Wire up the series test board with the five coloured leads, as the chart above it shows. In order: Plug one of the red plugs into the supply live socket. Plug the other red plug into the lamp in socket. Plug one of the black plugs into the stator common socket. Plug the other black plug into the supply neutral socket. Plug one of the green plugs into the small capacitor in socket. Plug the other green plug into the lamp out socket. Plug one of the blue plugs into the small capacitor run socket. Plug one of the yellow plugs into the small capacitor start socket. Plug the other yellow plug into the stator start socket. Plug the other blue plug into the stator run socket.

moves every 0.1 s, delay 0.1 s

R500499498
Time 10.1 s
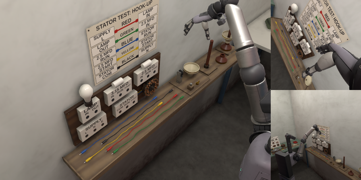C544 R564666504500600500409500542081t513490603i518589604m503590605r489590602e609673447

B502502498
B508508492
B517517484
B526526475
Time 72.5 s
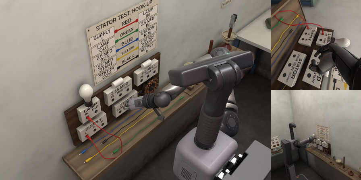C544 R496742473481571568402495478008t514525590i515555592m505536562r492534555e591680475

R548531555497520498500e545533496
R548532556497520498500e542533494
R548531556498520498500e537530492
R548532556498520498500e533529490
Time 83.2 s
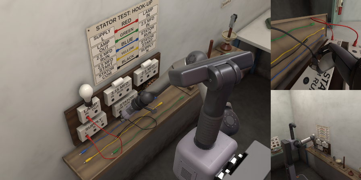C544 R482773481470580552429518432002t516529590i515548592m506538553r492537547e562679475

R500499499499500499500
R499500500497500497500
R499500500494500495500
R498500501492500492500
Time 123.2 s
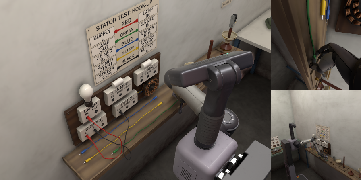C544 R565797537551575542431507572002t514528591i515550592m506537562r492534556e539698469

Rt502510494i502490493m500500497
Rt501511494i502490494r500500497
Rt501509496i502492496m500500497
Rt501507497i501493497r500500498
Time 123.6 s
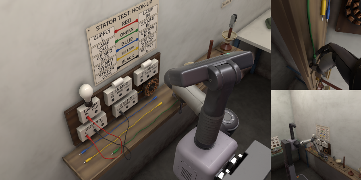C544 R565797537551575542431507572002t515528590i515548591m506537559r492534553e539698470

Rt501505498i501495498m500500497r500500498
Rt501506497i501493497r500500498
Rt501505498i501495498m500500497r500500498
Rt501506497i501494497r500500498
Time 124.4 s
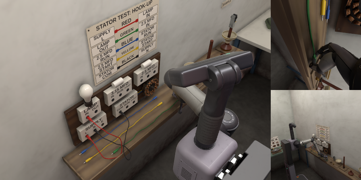C544 R565797537551575542431507572002t515528590i516548591m506537554r492535548e539698469

R500497499t501507497i501493496r500501499
R500491499t501506498i501494497
R500482499t500505498r500501499
R500470500
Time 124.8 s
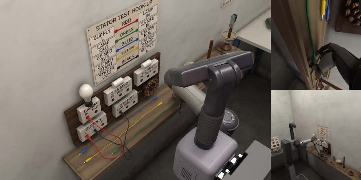C544 R565796537551575542431507572003t515528590i515548592m506538553r492536547e539696469

R502457503
R504448508
R507444513
R511446518
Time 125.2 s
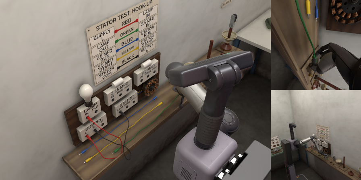C544 R565784538551575542431507572003t515528590i516548592m506538553r492536546e540687468

R517449523
R523455527
R530462531
R532470531
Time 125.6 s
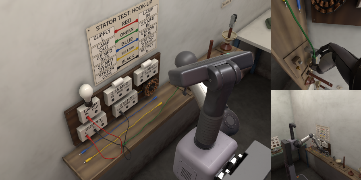C544 R572765547551575542431507572003t515528590i516548592m506538553r492536546e554671469

R531477529
R525483524t501507497
R518488517t501508496i501492496
R511492509t501507497i501494496
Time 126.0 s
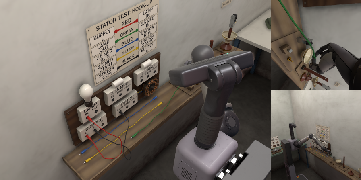C544 R581759556551576542431507572003t515528590i516548592m506538553r492536546e566669471

R505495504t501505498i501495497
hold
hold
R499499499
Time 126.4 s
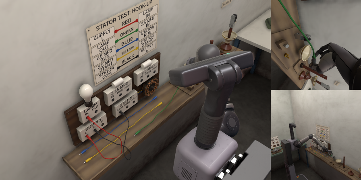C544 R584757559551575542431507572003t515528590i516548592m506538553r492536546e571669472

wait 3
R497498495501497499500t501506497i501494497
R493496490501494499500
R486493480502488499500t500508497i501493497
R479490471503483499500
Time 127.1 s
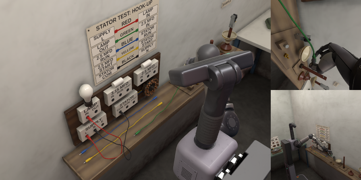C544 R582756557550575544428507569003t515528590i516548592m506538553r492536546e570667470

R472487461503477499500i501493496
R466485455503472498500
R462485451503469498500t501508496i501492495
R458485450502467499500t501510495i501490494
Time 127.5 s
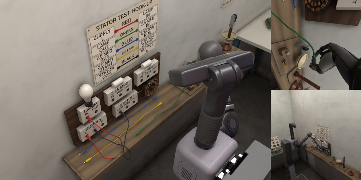C544 R572752545537572559412506547003t514528590i516548592m506538553r492536546e571658463

R454486451501467499500t502511494i502489493
R451487453500466499500t502513493i503487492
R448489454499466498500t502514492i503486491
R445490455498466497500t502516491i503485490
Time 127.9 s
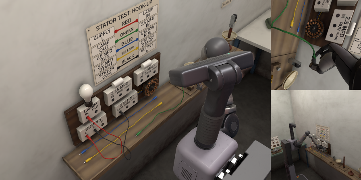C544 R559748531516571569401507516003t515528590i515548592m506538553r492536546e573652458

R443490455498467496500
R442490456497467496500i503485490
R442490457496468495500
R443491461495468494500
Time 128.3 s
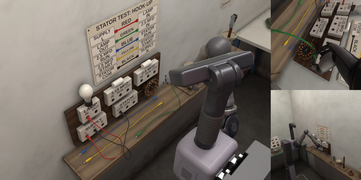C544 R537744514489572568405511472002t515528590i516548592m506538553r492536546e570647451

R445493473495470493500
R449496486495472493500t502514492i503486491
R458499501496477493500t501510495i502490494
R469501510496483495500t501508496i502492495
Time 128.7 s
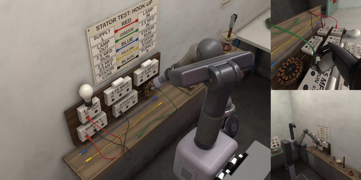C544 R520742506474577559419516444003t515528591i515548592m506538553r492536546e561647449

R481502512498489496500t501510495i502490494
R489501508499493498500t501511494i502489493
R494500504t501510495i501490494
R497499501500499500500t501507497i501492496
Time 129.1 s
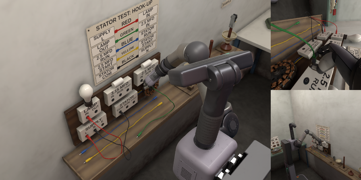C544 R511743509469580551430518430003t515528590i516548592m506538553r492536546e553653452

R499499499
hold
hold
hold
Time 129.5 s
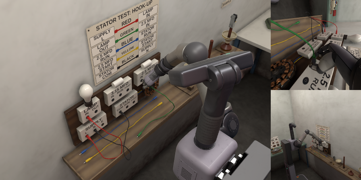C544 R511744509469580551431517430003t515528591i515548592m506538553r492536546e553653452

hold
R498499501502501502500t501509496i502492495
R497499504504501503500
R496499505504501504500i502491495
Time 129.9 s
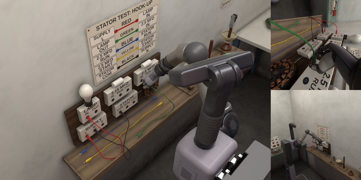C544 R511743510469580551430517430003t515528591i515548592m506538553r492536546e553653452

R495499505503501503500
R495499504
hold
R498499501501500500500
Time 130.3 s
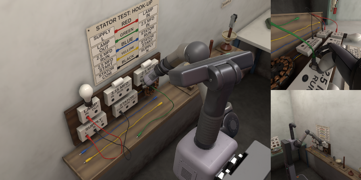C544 R509743512466577555429517432002t515528591i517548592m506538553r492536546e554654454

hold
hold
R499499499
hold
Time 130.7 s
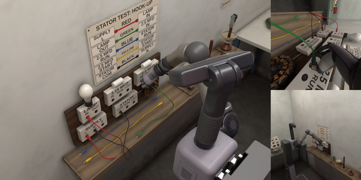C544 R509743512466576555429518432002t515528591i517548592m506538553r492536546e554654454

hold
hold
hold
R499499500
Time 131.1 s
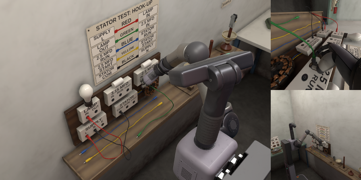C544 R509743512466576555429518432002t515528591i517548592m506538553r492536546e554654454

R498499501
R497500502
hold
R496500501t501511494i501490493
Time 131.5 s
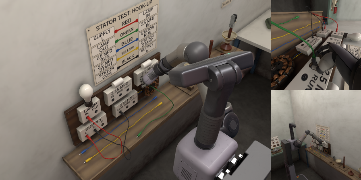C544 R509743513466576555429518432002t515528591i517548592m506538553r492536546e553654454

R496499501t501513493i501488492
R496498502t501514492i501487491
Rt501516491i502485490
R497499502t501517490i502484489
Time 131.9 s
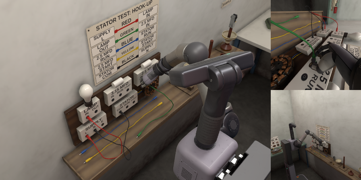C544 R508743513466576555429518432002t516528591i517548592m506538553r492536546e553654454

R497500501
hold
hold
hold
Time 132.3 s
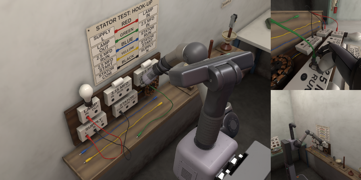C544 R508743513466576555429518432003t516528591i515548592m506538553r492536546e553654454

R499499501501500501500t502518489i504484488
R499499501503499503500t502519488i504483488e509499504
R499500501505499505500
R499500501507498507500
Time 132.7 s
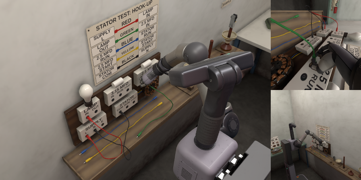C544 R508743513465575556429518432003t516528591i515548592m506538553r492536546e554654454

R499500501507498506500
R499499501506498505500
hold
hold
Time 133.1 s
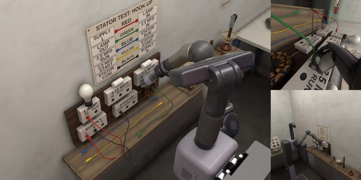C544 R508743513459569560430518431003t516528591i515548592m506538553r492536546e559654457

hold
hold
R498499502t501520487i504482487
R498499504t501521486i504481486
hold
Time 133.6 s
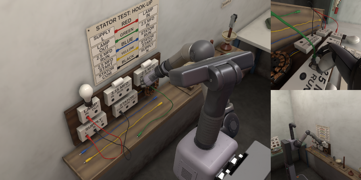C544 R508743513458568561430518431002t516528591i516548592m506538553r492536546e559654457

Ri504481486
hold
hold
R497499504t503528478i506475478
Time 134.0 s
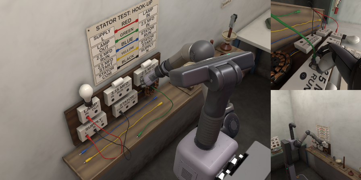C544 R508743514458568560430518431002t516528591i516548592m506538553r492536546e559654457

R496499505t503529475i506474475
R494499507t504530474i507473474
R493499509
R493499510
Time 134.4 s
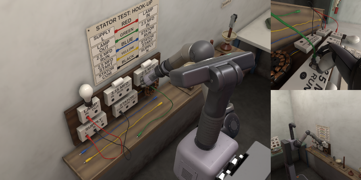C544 R507743514458567561430518431001t518530591i516549592m506538553r492536546e559655457

R493500509t502529475i507471473
Rt502527476
R495501507
hold
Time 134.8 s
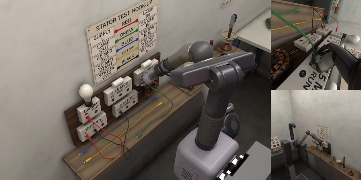C544 R507743515458567560430518431000t518531590i515550592m506538553r492536546e558655458

hold
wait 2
R498500502t500516490i504481488
R501499498t500499500i500499500
R501499498t500499500i500502500
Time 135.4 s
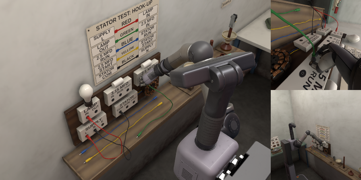C544 R506743515458567560430518431000t518531590i515550592m506538553r492536546e558655458

R501499498t500497500i500503500
Rt501496500i500505500
Rt499491500i499508500m500499502r500499502
Rt498493500i499505499m500499506r500498505
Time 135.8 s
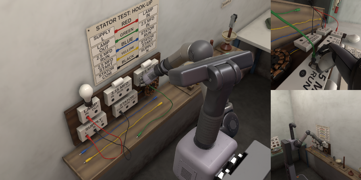C544 R507742515458567561430518431006t518527590i515554592m506538553r492536546e559654457

Rt497495500m500498506r500498507
Rt498499500m500499506
Rt498500500m500500504r500500504
Rm500501503
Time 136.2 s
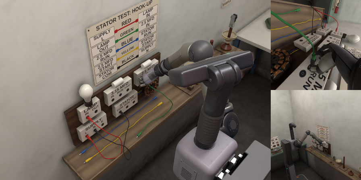C544 R507742515458567561430518431013t515522590i514558591m506536560r492534553e559654457

hold
R500497498t500503499i500498499r500500501
R500494497t501513495i502488495m500500499r500500499
R505489491t500503499i500497499m500500501r500500501
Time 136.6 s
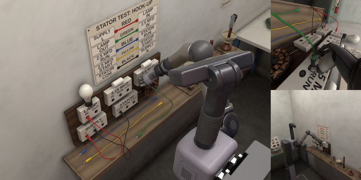C544 R507742515458567561430518431008t515525589i515554590m506537562r492534555e559654457

R511483482t501513495i502488495m500500499r500500499e514483486
R516480472496503501500t500496503i499503503m500500501r500500501e517478478
R516480463488509501500t501503499i501494499m500500499r500500499e514476473
R510486460480515501500t500492504i499506504m500500501r500500501
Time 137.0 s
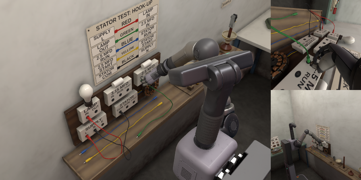C544 R511736507459570559427514433000t515530589i515549590m506537562r492534555e563648450

R502492462474519501500
R496497466471521501500t499495502i499506502
R494500469470522501500
R493501471471523500500
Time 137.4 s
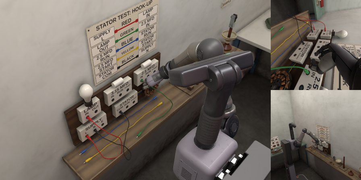C544 R512735496469584545415497448007t515525591i515553592m506537562r492534556e563644444

R494504472471523500500
R494509474471523499500
R495514477471523499500
R496520480471523499500
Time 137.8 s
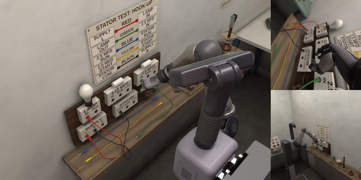C544 R511737486479595521404484476008t514525590i515554591m506537562r492534556e559643440

R497524484472523499500
R498530486472523498500
R499535489472523498500
R500539490472524498500
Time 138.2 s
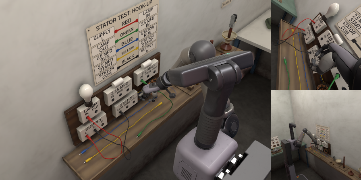C544 R510748479483598490402484512008t514525590i515554591m506537562r492534556e555647446

R500540491472524497500e495525531
R500543492473524497500
R499546492473524496500
R497550493475523497500
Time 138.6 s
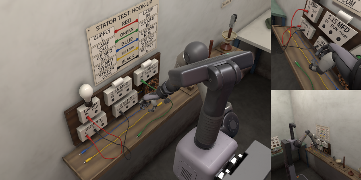C544 R510760476480592467408494539008t514525590i515554591m506537562r492534556e554654454

R495554495478520497500
R493555497484515497500
R491552499489511498500
R492544500493507499500
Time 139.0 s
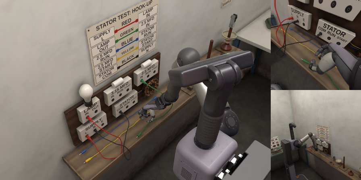C544 R508778475474583450419510558008t514525590i515554591m506537562r492534556e550668465

R493532500496505499500
R496520500
hold
R499503499500500500500
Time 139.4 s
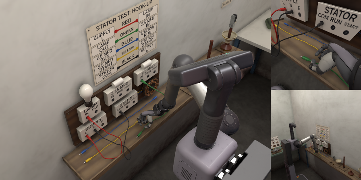C544 R506789475472580447423514562008t514525590i515554591m506537562r492534556e547680470

hold
hold
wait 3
R498501496
R496504493
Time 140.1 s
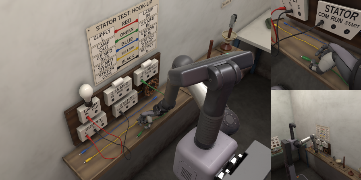C544 R506789475472580447423514562008t514525590i515554591m506537562r492534556e547681470

R492509487499501499500
R489513484
R489516486
R491515491500501500500
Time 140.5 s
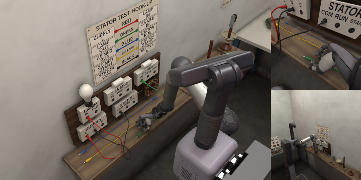C544 R503793471473580447423515562008t514525590i515554591m506537562r492534556e544684469

R493511498501501501500
R493506503502501502500
R493503505503500503500
R495503504504500504500
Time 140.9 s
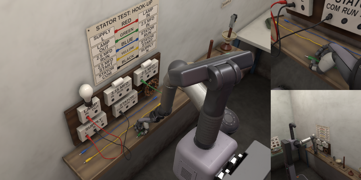C544 R500796471471580448424514563008t514525590i515554591m506537562r492534556e542688470

R497504502504500504500
R499503501503500504500
R500502500502500502500
hold
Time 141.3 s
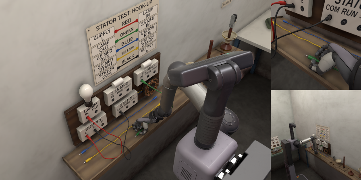C544 R499797472467581451423508563008t515525590i515554591m506537562r492534556e542690470

hold
hold
hold
hold
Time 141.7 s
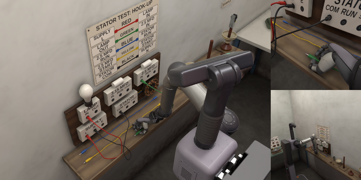C544 R499798472467581451423507564008t515525590i515554591m506537562r492534556e542690470

R500502498t499505500i500495500
hold
hold
R500503498t500498500i500499500
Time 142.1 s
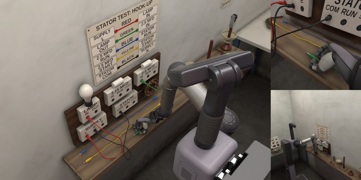C544 R499798472467581452423507564003t515528590i515551592m506537562r491534555e542690470

Rt501503498i501495498m500500499r500500499
Rt501508496i502491495m500500497r500500497
Rt501513494i502488493
Ri502488493m500500497
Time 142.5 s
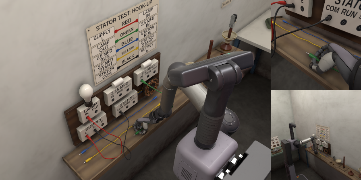C544 R499798472467581452423506564002t515529590i515549591m506537561r491534555e542690470

R501502497m500500497r500500498
Rt503512493r500500498
Rm500500497r500500498
Rt503513493r500500498
